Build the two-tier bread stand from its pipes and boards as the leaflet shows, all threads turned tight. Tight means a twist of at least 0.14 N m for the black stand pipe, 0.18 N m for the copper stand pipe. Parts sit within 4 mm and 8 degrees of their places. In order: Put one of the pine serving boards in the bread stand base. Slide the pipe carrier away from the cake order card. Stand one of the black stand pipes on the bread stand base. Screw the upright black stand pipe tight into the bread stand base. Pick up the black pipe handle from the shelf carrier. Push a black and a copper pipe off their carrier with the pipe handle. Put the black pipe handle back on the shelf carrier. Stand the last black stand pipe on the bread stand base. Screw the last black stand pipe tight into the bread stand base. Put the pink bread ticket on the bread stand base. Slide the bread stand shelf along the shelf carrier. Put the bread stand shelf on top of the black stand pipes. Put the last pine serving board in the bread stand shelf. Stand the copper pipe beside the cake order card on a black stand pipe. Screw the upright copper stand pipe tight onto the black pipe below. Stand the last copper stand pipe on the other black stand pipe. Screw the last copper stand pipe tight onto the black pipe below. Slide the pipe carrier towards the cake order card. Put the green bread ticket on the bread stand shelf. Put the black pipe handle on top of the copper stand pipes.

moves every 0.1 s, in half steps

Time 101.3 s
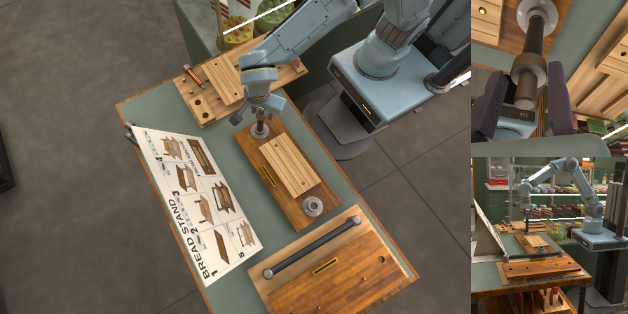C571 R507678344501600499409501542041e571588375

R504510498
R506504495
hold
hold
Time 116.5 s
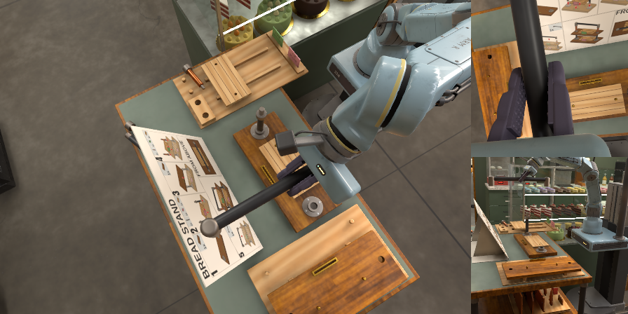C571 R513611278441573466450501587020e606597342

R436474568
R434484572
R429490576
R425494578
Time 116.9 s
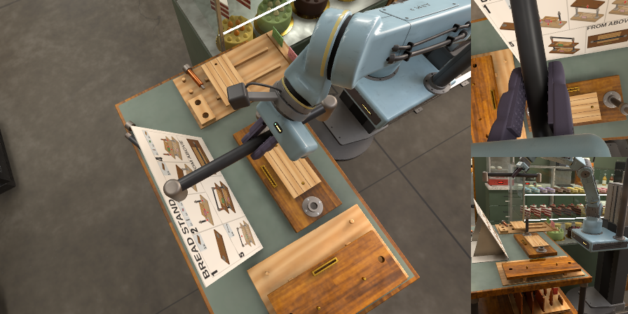C571 R497608294441573466450501587020e597594348

R424494580
R427494577
R428494579
R429498576
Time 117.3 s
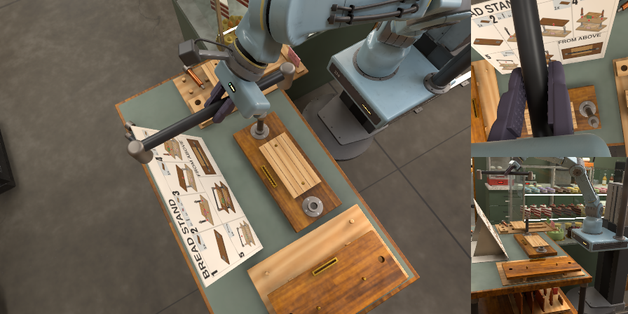C571 R481607310441573466450501587020e585593355

R431508571
R432516568
R437526559
R443534554
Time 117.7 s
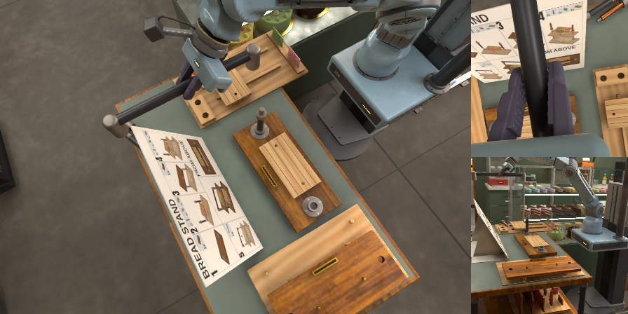C571 R466612324441573466450501587020e574595361

R445546549
R447556544
R449568538
R455574531
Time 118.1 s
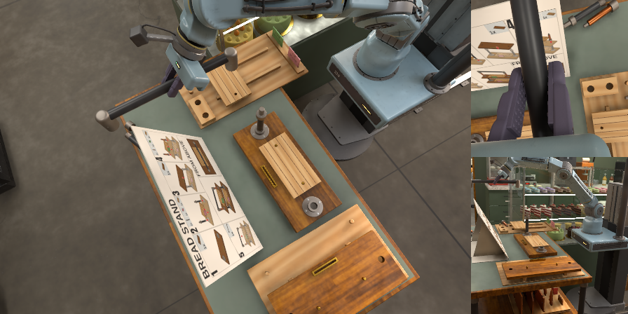C571 R456623332441573466451500587020e565600363

R458584528503502501500
R461592524
R462596522500500500500
R462594524
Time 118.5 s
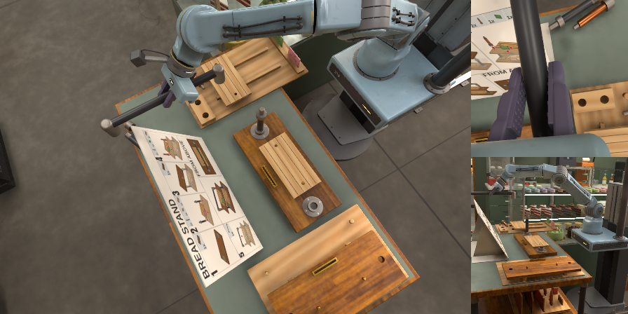C571 R445646338440573467451499587020e558607362

R462594524
R463594519
R463596521
R462596522
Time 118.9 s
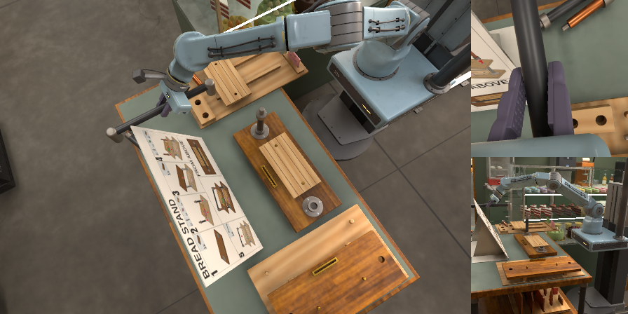C571 R437667342440573467451499587020e549617363

R462596522
R462596522
R463590521
R466582517500500500500
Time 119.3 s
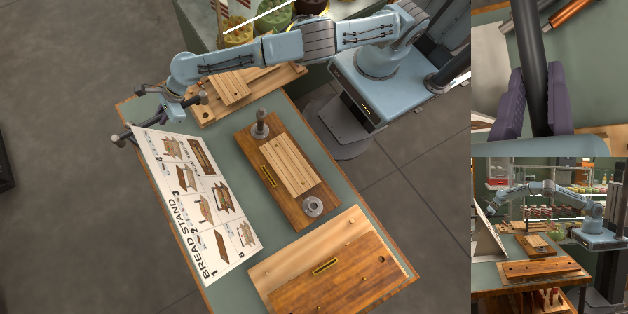C571 R428688347440573467452499588020e539630366

R475560513
R486538508
R495514504500500500500
R499502503
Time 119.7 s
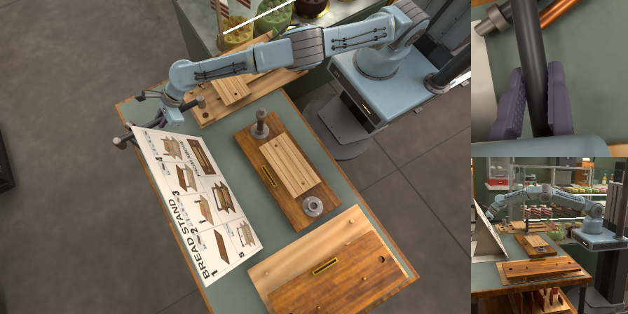C571 R425696348440573468452499588020e534638368

hold
hold
R500506504502500495500
R500516509507500490500
R499520507508498488500
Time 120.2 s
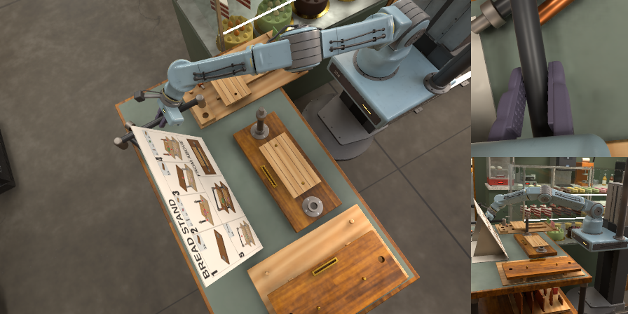C571 R425698350443576470452499588020e533641369

R500516500506498489500
R501510502505500491500
R504508505
R510502507501500497500
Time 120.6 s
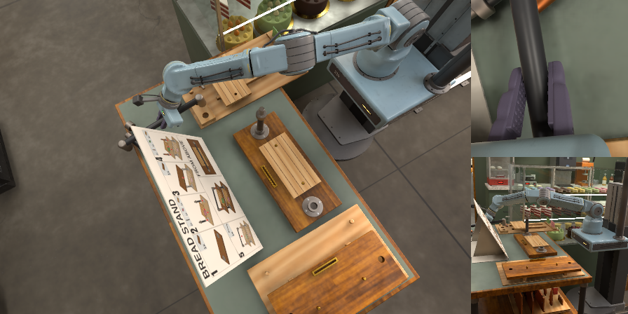C571 R425701350448581472451498587020e531645370

R515498509
R514496511
R515496513
R517498512
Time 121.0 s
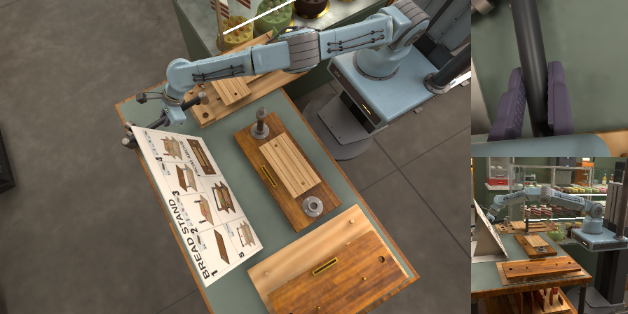C571 R428701352449581473451499587020e533641369

R518498510
R516496510
R515498513
R515496513
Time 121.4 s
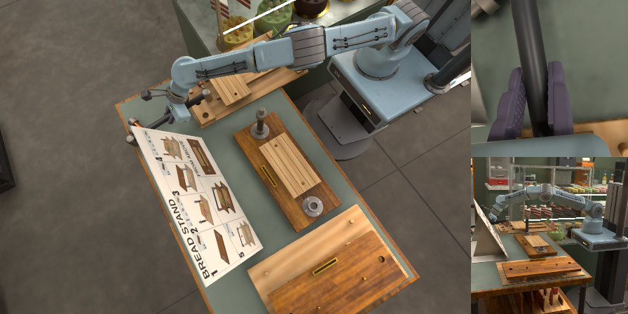C571 R431701355449582473451498587020e535637368

R517498512
R516498510
R516498510
R514496511
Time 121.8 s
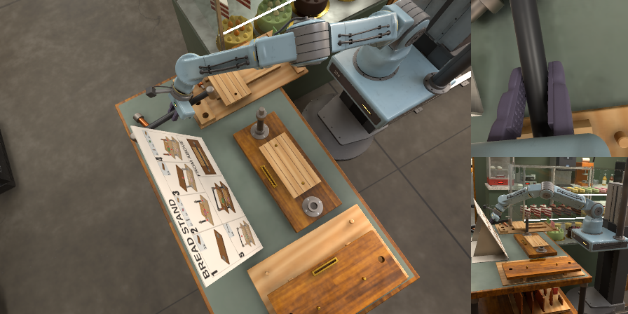C571 R434701357449582473451498587020e537633367

R514498511
R515496513
R517496512
R513498509
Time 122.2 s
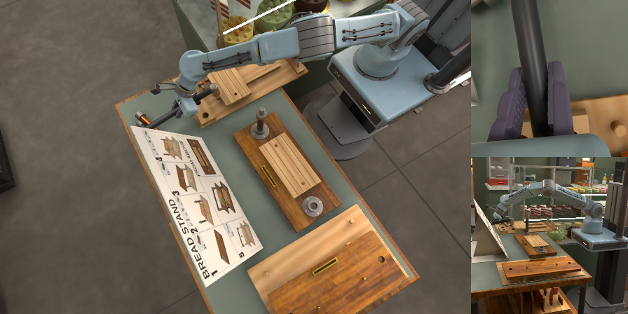C571 R437701360449582473451498587020e539629367

R509498505e502488505
Re501490506
R501496502
hold
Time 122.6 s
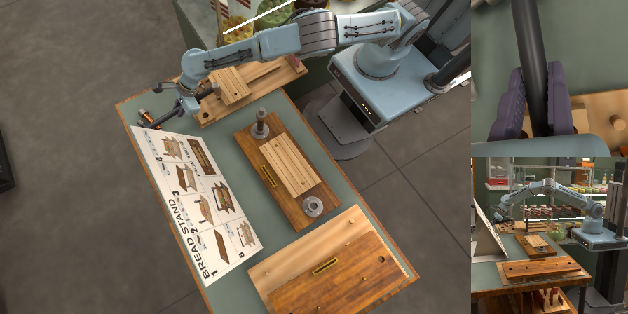C571 R438701360449582473451498587020e539628368

hold
hold
hold
hold
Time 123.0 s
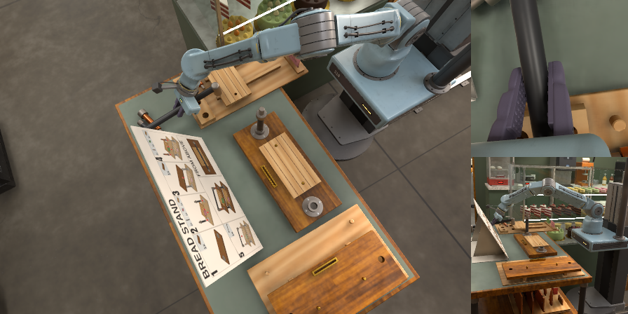C571 R438701360449582473451498587020e539628368

R503498503
R504498505
R506496508
R508498512
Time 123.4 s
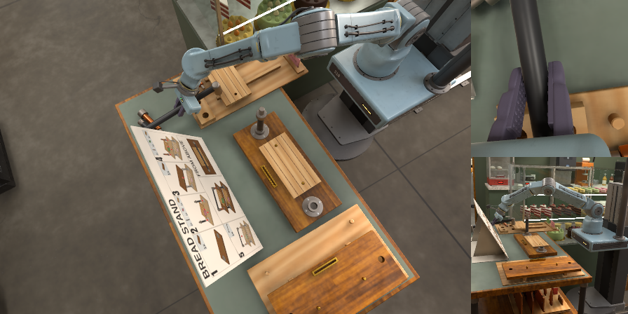C571 R439701361449582473451498587020e539627368

R509498516
R509496516
R511496515500502500500
R511498515
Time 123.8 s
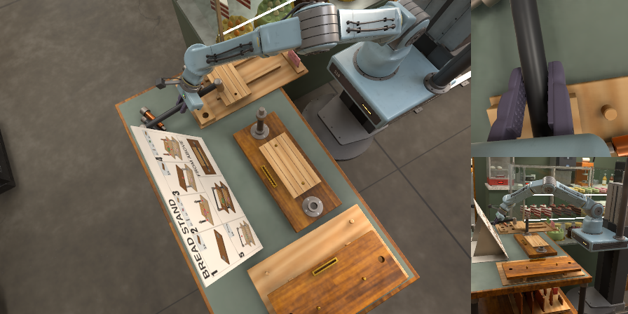C571 R441701365449582473451498587020e540624369

R511498515
R509498516
R509496516
R511498515
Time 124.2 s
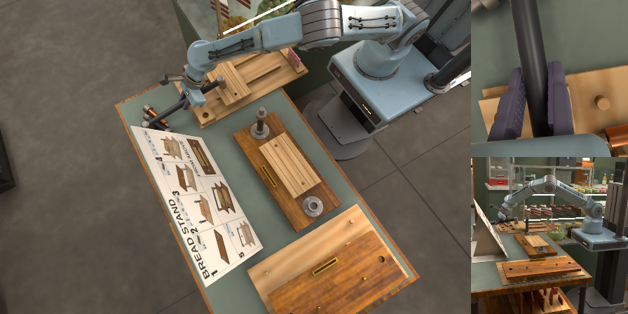C571 R443701368449582473451498587020e540622371

R511498515
R509498516
R510496517
R512498517
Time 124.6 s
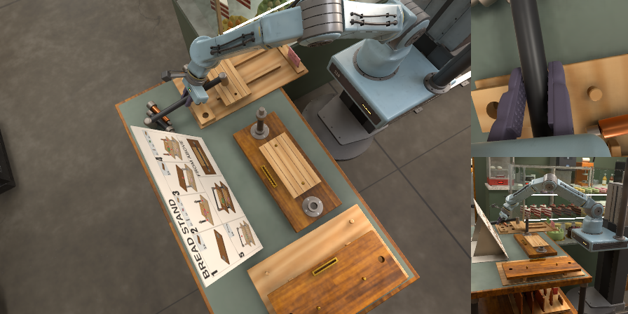C571 R445701371449582473451498587020e541620372

R511498515
R508498514
R508498514
R510498513
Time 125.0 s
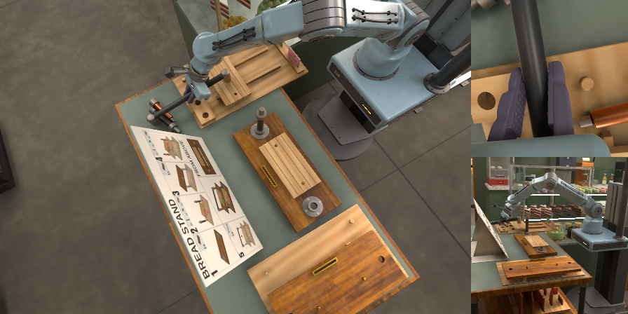C571 R447701374449582473451498587020e541618373

R509498509
R505496506
R502496504
hold
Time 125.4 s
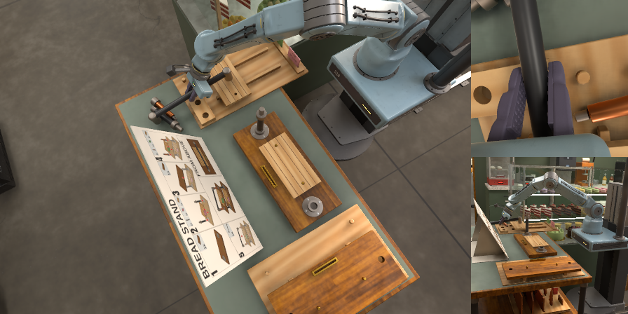C571 R448701375449582473451498587020e542617374

hold
hold
R503498501
R504498505
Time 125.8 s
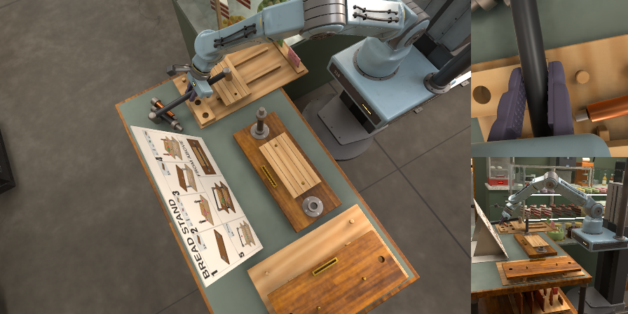C571 R448701376449582473451498587020e542617374

R506498508
R509498511
R512498512
R512498512
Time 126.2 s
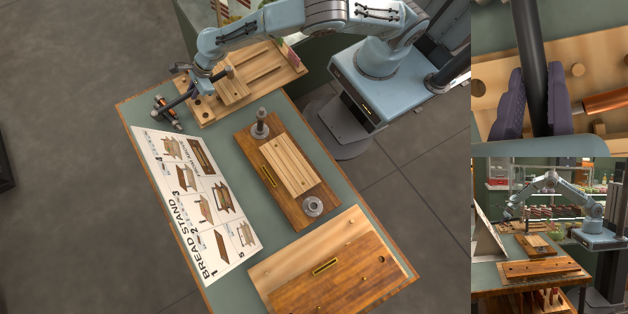C571 R449701378449582473451498587020e542616375

R510498513
R510498513
R510496513
R511496510
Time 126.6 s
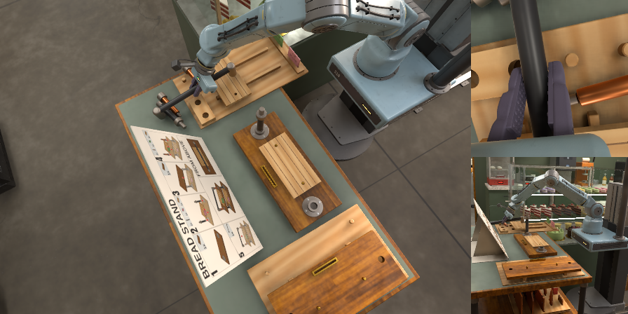C571 R451701380449582473451498587020e543614376

R509498511
R506498508
R501496502
R498494495499502503500
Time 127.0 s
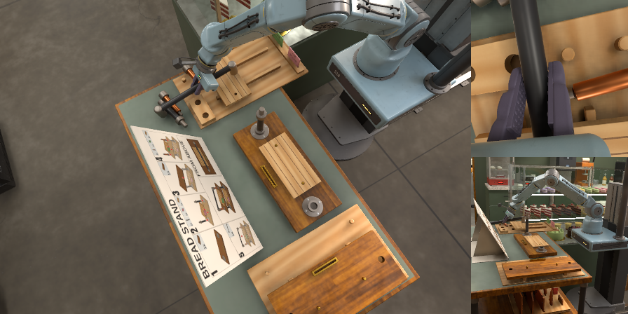C571 R452701381449582473452498587020e543613377

R497488493495500509500
R501482497492500512500
R503478503492500512500
R505478502492500512500
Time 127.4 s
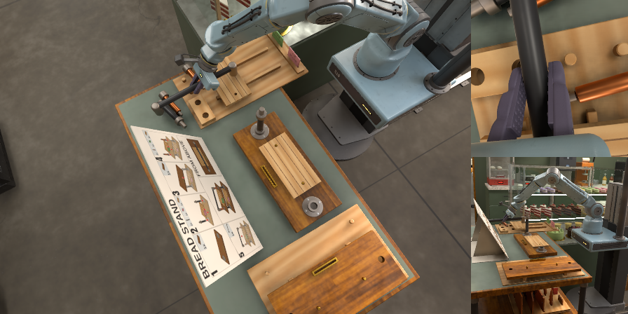C571 R452698381442575469452498588020e544611379

R505482502493500510500
R503488501496500506500
R500494500
hold
hold
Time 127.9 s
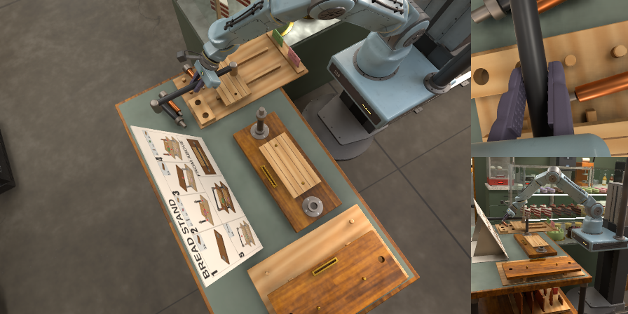C571 R453696381439572468452499588020e545608380

hold
R512490492501498502500
R524478485502496499500
R544462471504492498500
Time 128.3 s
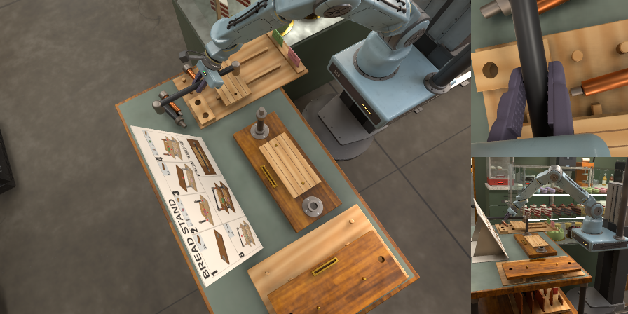C571 R456693379440573467450497587020e547606379

R558448463504488498500
R569440454503486497500
R571438453505486496500
R573438452505486496500
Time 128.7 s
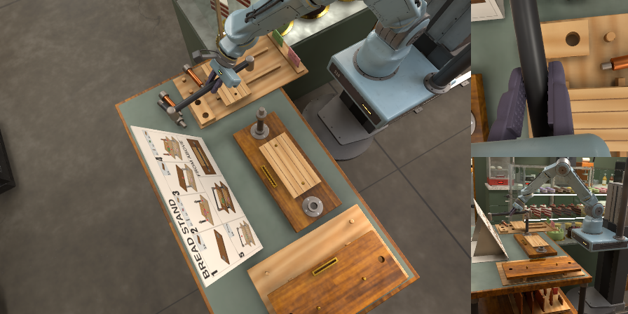C571 R471681369445575464441496580020e561594378

R574436449505486496500
R573438452505486498500
R574436449504486498500
R573440447503486497500
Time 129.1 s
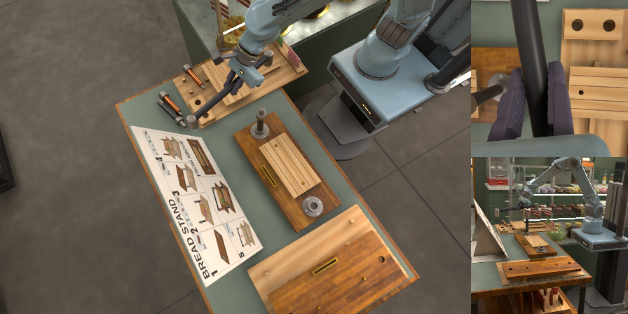C571 R487667359451578461433494574020e578583378

R570444446503486497500
R566450442503488497500
R563456436504490498500
R559466432502490499500
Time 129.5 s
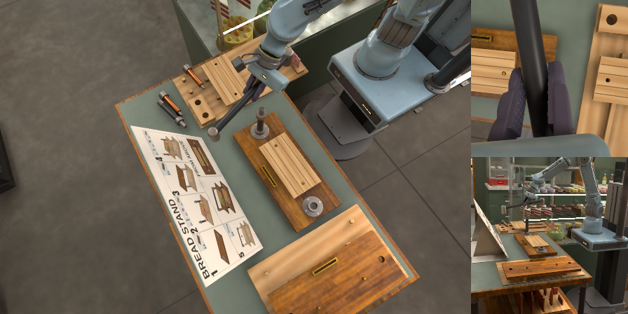C571 R502658346456580459426494567020e592577380

R558470425501492497500
R556478424501494497500
R553484419500494500500e539500476
R549492414
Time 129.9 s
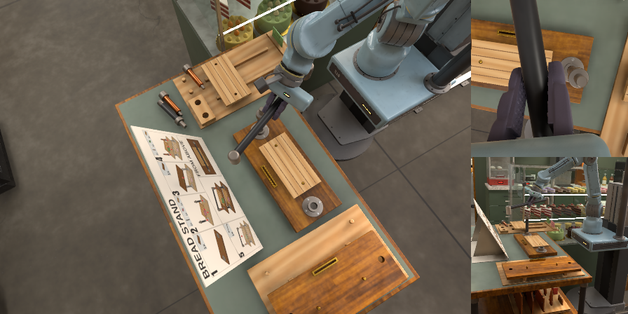C571 R514654329458580458423494564020e602575377

R545498410500498500500
R541504407
R542508404
R541508402
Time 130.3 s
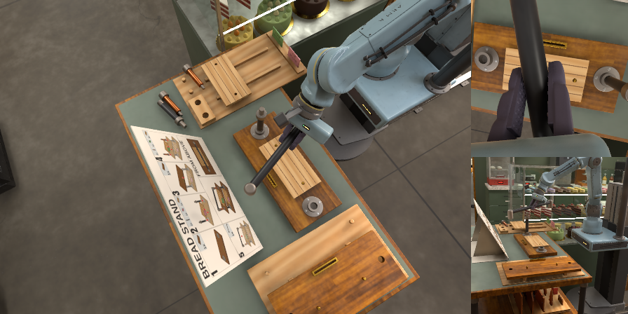C571 R523655308459581458423494564020e608579367

R541508402
R540508405
R542508404
R542508404
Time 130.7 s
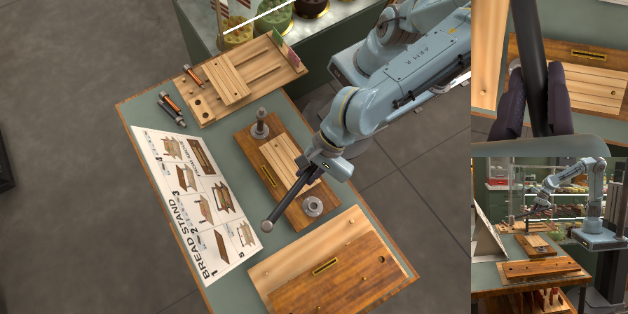C571 R533657287459581458423494564020e615586354

R540508405
R541508402
R541508402
R538512408
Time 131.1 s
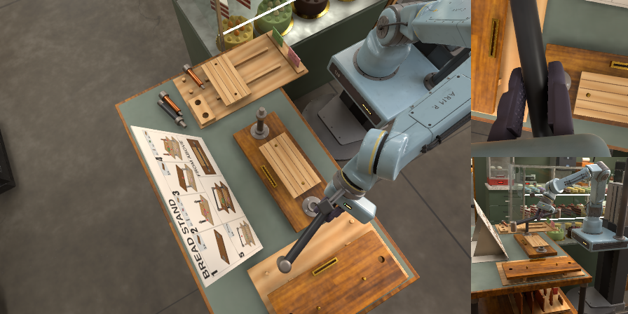C571 R542660266459581458423494564020e621597341

R531518418498502501500
R523532428496508502500
R513544441496512502500
R501558458495516502500
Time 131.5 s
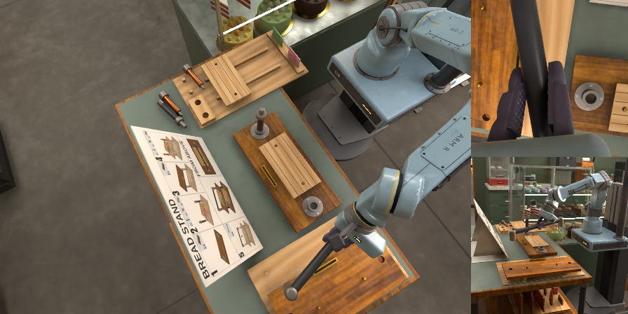C571 R546668251455580459428495569020e624610330

R490570469494518505500
R481582482492522506500
R473590494492526506500
R471594500492526506500
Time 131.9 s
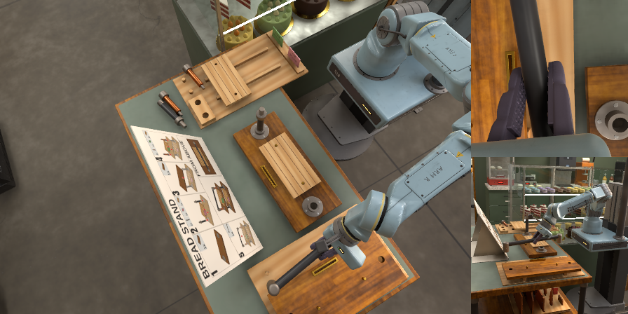C571 R541688248445576464442496581020e627626321

R475588498492524506500
R482574499493516503500
R491558500496508502500
R496534502
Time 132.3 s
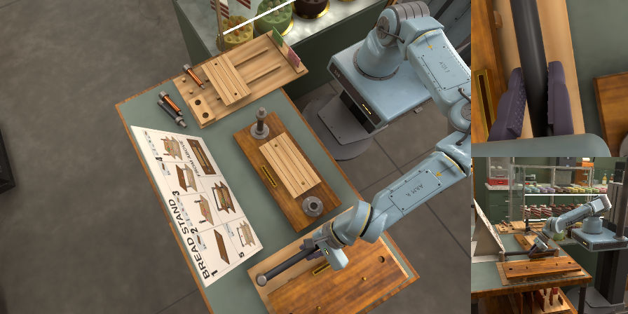C571 R538703248440573468451498587020e627641316

R499520503
R501506502498500501500
hold
hold
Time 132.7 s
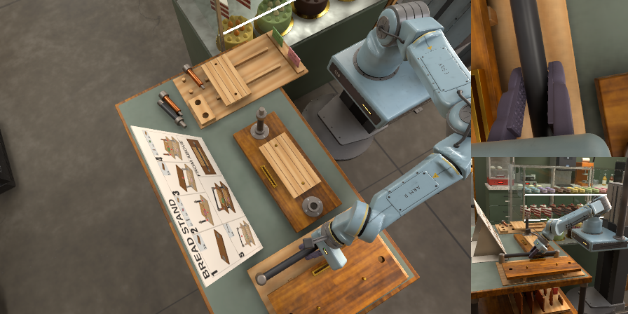C571 R538705248440573467451499587020e627642315

hold
R500498500
R500502500
R500504500
R500504500
R500504500
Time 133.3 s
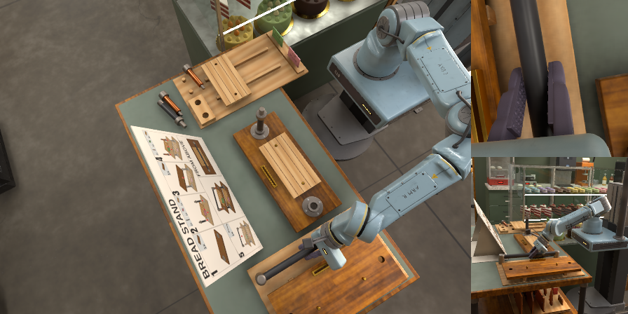C571 R538706247440573467451499587020e627643315

R500506500
R500506500
R500506500
R501508502
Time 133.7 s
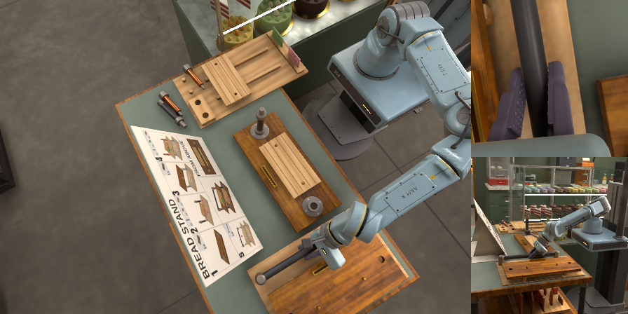C571 R538707247440573467451499587020e627643315

R501498502
hold
hold
hold
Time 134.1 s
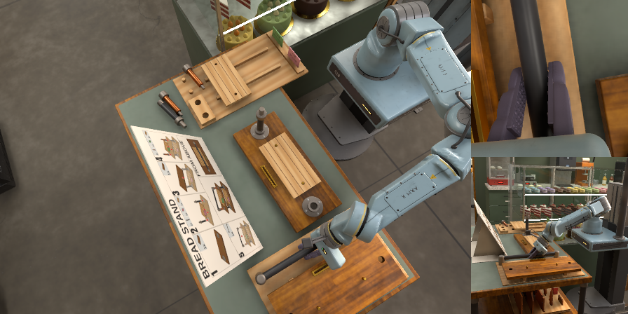C571 R538707248440573467451499587020e627643315

hold
hold
R500500500500500500513
hold
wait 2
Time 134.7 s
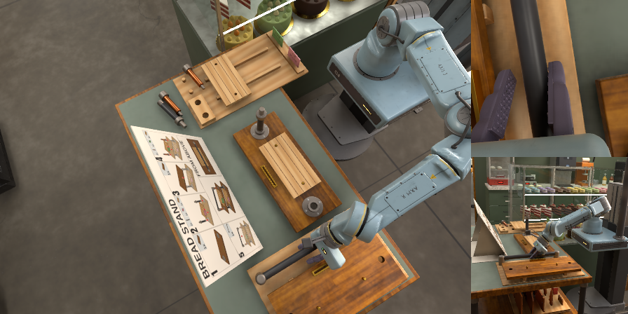C571 R538706248440573467451499587033e627643315

R501500502
R501498506
R507488510502500499500
R518472516504502500500
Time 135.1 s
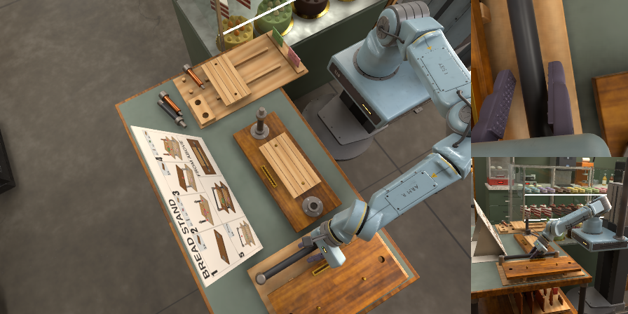C571 R538706249440573468451498587033e628642315

R519458522506502499497
R505450535508500499500
R481446550508500499500
R462440561506502499500
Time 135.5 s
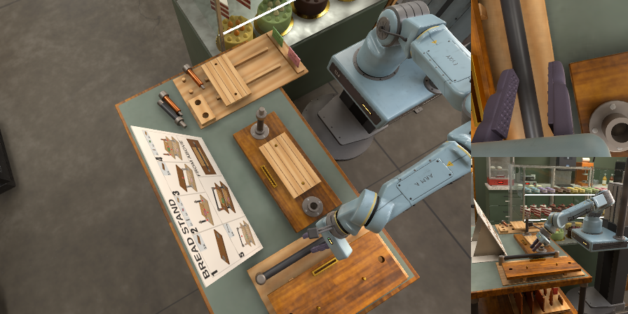C571 R539695256440575472451494587030e631633319

R449434567506502499500
R446432570506502499500
R446434570507502501500
R444434571509500500500
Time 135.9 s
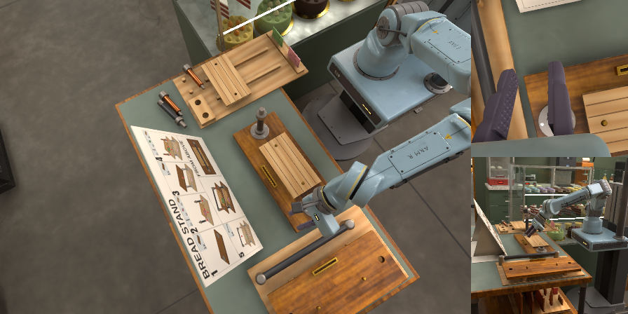C571 R528681271439576476453490587030e625619324

R446438570508500499500
R444442571508500499500
R443450572508498499500
R439458574508496499500
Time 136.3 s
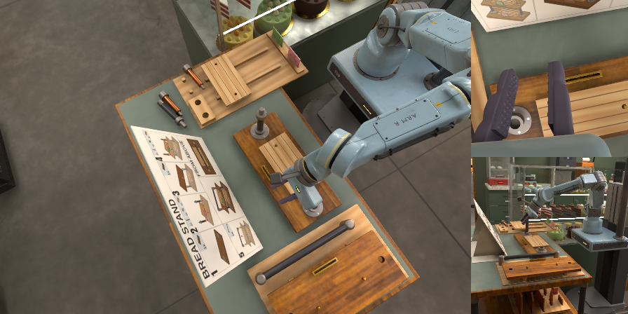C571 R517669284440577480452485586030e617609331

R437464574509494500500
R437470574509492500500
R437480574510490498500e440464542
R432486579510488498500
